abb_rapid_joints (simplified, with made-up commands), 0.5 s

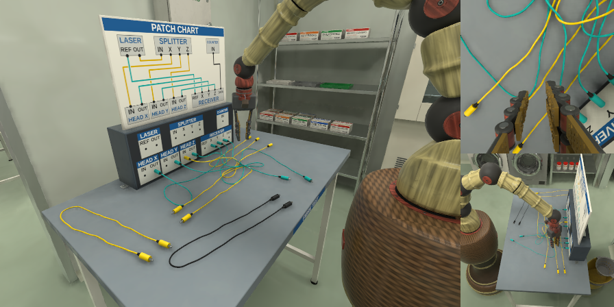R joints 25 23 28 80 -6 44 43, 621 -291 87, 6 -10 -99, 90 44 1, 25. Torso joints 204. Base. Camera 295 604 418, 36 -84 -40, -92 -39 -2
MoveAbsJ [24.7,22.8,27.6,80.1,-5.7,43.9,43.0], v10, fine, tool0;
g_MoveTo 24.7;
Set_torso [203.5];
Set_base [0.0,0.0,0.0];

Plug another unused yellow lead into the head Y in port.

MoveAbsJ [33.8,38.0,21.0,62.8,-6.2,54.7,59.3], v300, fine, tool0;
Set_base [0.1,-0.1,0.0];
